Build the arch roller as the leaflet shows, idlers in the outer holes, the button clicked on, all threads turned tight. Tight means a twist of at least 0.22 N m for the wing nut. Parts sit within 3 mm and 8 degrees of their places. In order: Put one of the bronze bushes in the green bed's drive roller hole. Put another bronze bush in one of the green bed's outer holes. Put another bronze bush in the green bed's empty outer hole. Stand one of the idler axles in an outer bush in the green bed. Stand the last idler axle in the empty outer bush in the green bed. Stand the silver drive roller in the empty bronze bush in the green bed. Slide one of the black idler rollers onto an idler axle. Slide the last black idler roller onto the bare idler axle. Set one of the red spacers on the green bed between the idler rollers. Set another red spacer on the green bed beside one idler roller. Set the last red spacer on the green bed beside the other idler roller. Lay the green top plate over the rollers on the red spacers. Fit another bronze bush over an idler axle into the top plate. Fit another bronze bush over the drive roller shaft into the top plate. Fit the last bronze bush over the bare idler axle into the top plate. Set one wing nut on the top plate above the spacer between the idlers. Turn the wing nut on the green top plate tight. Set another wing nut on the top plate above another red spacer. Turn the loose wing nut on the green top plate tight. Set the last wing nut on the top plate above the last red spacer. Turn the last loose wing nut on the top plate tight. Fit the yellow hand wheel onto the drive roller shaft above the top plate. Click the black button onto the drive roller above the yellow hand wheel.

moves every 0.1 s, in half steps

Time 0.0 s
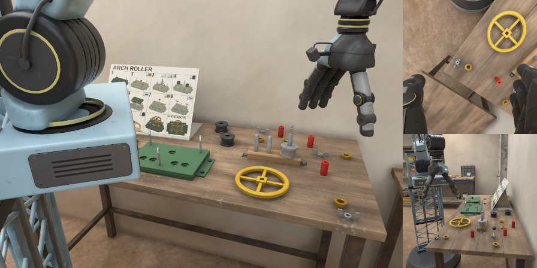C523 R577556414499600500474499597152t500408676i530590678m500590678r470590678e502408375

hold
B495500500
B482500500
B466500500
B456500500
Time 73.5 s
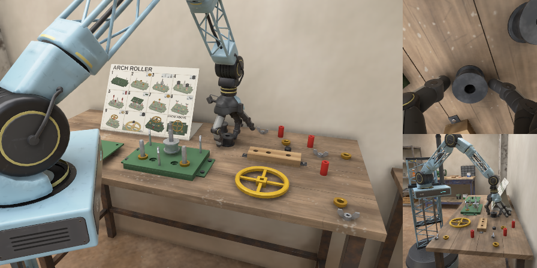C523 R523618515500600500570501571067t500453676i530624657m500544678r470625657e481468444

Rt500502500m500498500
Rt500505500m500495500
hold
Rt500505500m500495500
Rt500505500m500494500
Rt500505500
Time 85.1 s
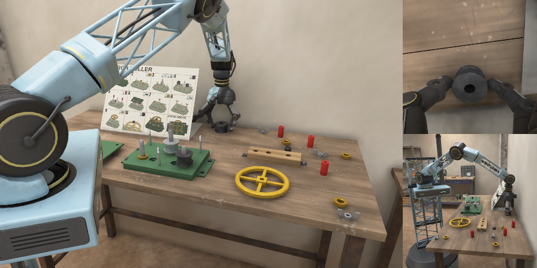C523 R520618548500600500413500550061t500456676i530625657m500541678r470624657e495490451

Rt500506500m500495500
Rt500506500m500495500
Rt500506500m500494500
Rt500506500m500494500
Rt500506500m500494500
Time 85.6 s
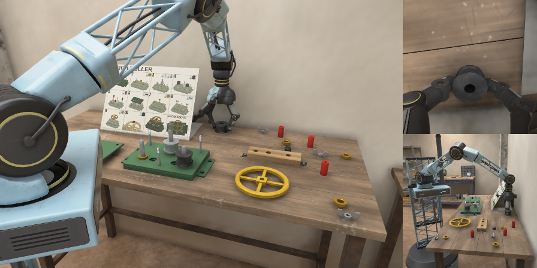C523 R520618548500600500413500550046t500464676i530625657m500533678r470624657e495490451

Rt500501500m500494500
R500500500t500509497i500498501m500486496r500499501
Rt500518494i500495504m500473490r500495504
Rt500526491i500492506m500463485r500492507
Ri500492506r500492506
Rt500525492i500492506m500464485r500492506
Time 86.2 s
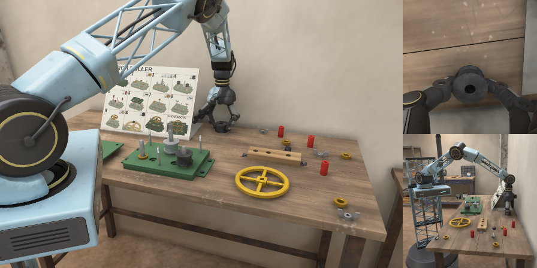C523 R520618548500600500413500550040t500467675i530617663m500531678r470618663e495490451

Rt500524492i500492506r500492506
Ri500492505r500492505
Ri500492505r500492505
Ri500492505r500492505
R500488500i500492505r500492505
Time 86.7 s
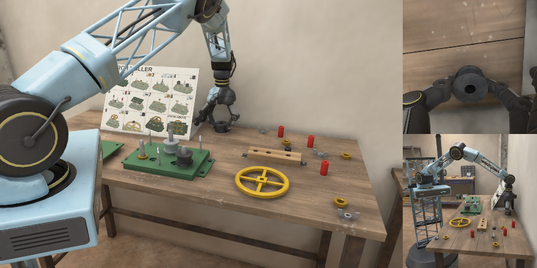C523 R520618548500600500413500550040t500467675i530607670m500531678r470607670e495490451

R500470500i500492504r500493504
R501444498i500492504m500463485
R501418494
R506398482i500496502r500498501
R514384464
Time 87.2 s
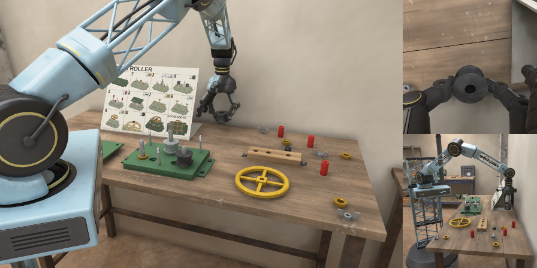C523 R520603547500600500413500550040t500467675i530596676m500531678r470599675e493481446

R510398434500498500500
R494428402
R467458386500498500500
R441470387498498499500
R417474396497496501500
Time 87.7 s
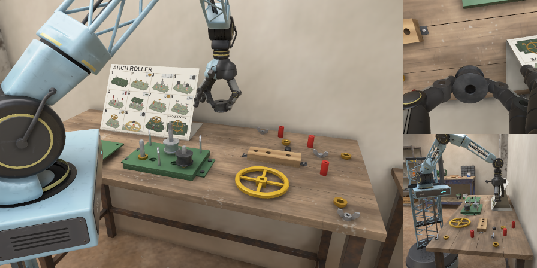C523 R515586523501600501412500548040t500467675i530595676m500531678r470598675e488458426

R404472407
R397472415499496502500
R393470422499496502500
R388472426
R386474429497496501500
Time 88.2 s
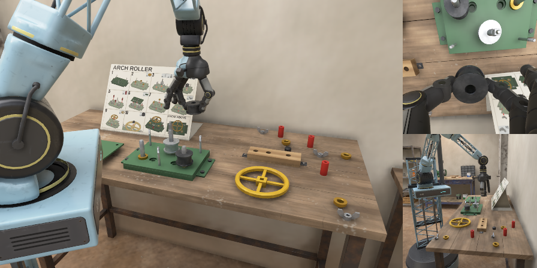C523 R491580503501600501411500546040t500467675i530595676m500531678r470598675e471439410

R383478430
R381486433498496503500
R382498436
R385514443499498502500
R403530453499498502500
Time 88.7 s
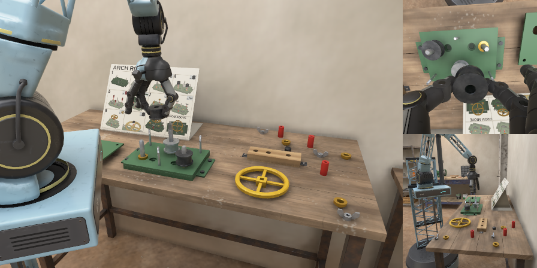C523 R458578483501600501410501543040t500467675i530595676m500531678r470598675e451428400

R428546465
R457554478
R478548490499498502500
R490534497
R498520499
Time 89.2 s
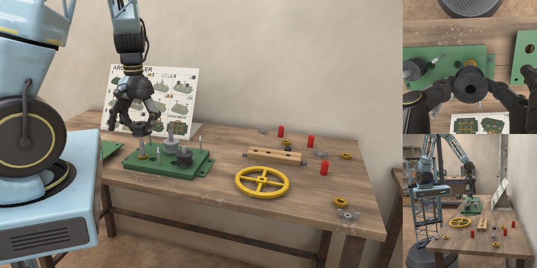C523 R447591478501600500409501542040t500467675i530595676m500531678r470598675e452430406

R500510500
hold
hold
hold
R501504498502500504500
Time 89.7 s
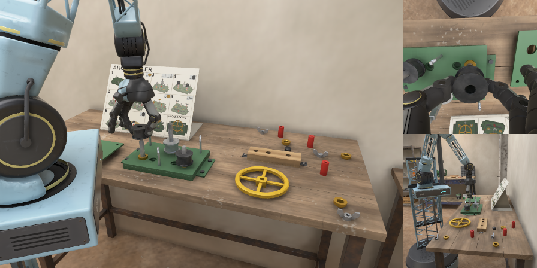C523 R447592478500600500409500542040t500467675i530595676m500531678r470598675e453431407

R502512497505500507500
R502514497
R501514498
R499518502
R500524500
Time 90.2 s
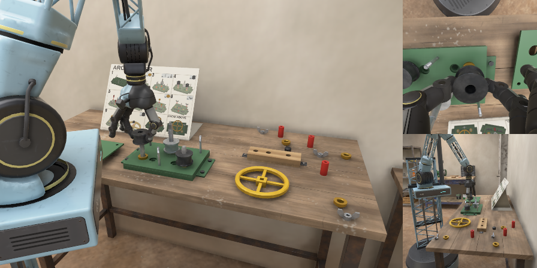C523 R447597478497600502409497542040t500467675i530595676m500531678r470598675e456433410

R500536500
R498546499
R500546500
R501538498
R499524497
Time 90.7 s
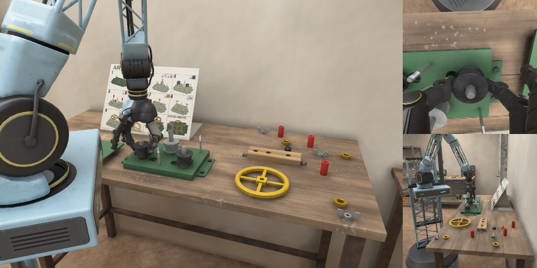C523 R447609478497600502409497542040t500467675i530595676m500531678r470598675e460439420

R500512500502500501500
R500504500
hold
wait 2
R500500500t500518495m500471489r500499500
Rt500506499m500490498
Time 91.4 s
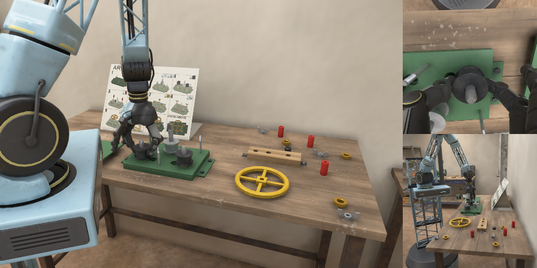C523 R447611478497600502409496542040t500467675i530595676m500531678r470597676e461440422

Rt500499500m500500501r500501500
Rm500501500r500501500
Rt500499500
Rt500499500m500500499
Rt500497500m500502500
Rt500493500i500510495m500506500r500508495
Rt500489500i500517491m500510500r500514491
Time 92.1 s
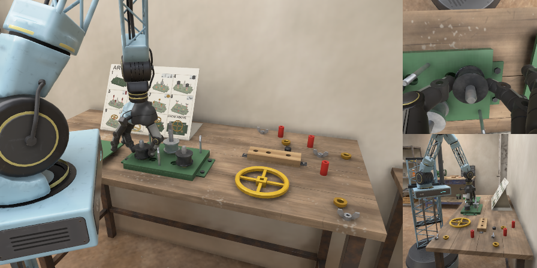C523 R447611478497600502409496542051t500462676i530599674m500537678r470602673e461440421

Rt500490500i500517490m500510499r500516490
Ri500516489r500516489
Ri500514489m500503500r500513490
R501496498i500511491r500509492
R501480498i500507494r500506495
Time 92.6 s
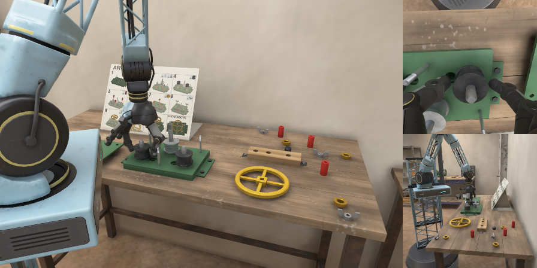C523 R447610478497600502409496542068t500454676i530622659m500545678r470622659e461440421

R501460498
R501436498i500502499
R508418502
R529406510498498499500e465462429
R555404520500494500500e470470436
